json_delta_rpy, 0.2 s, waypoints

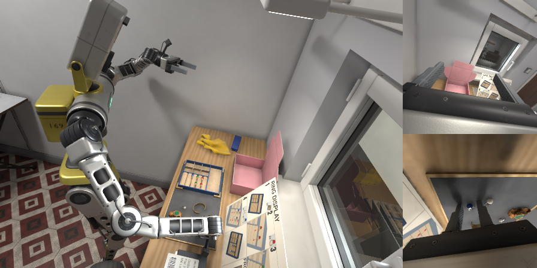R 474 -359 23, 6 43 -90, -99 12 0, 30. L 448 148 531, 85 -52 -7, -51 -85 14, 110. Base. Camera 253 -822 903, 24 77 -60, 97 -21 12

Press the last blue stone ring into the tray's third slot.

{"right": {"position": {"x": 0.1, "y": 0.1, "z": -0.9}, "rotation": {"roll": -0.1, "pitch": 0.0, "yaw": 0.0}, "grip": 0.27}, "left": {"position": {"x": 0.1, "y": 0.0, "z": -0.5}}, "base": {"forward": -0.2, "left": 0.0, "turn_left": 0.0}}
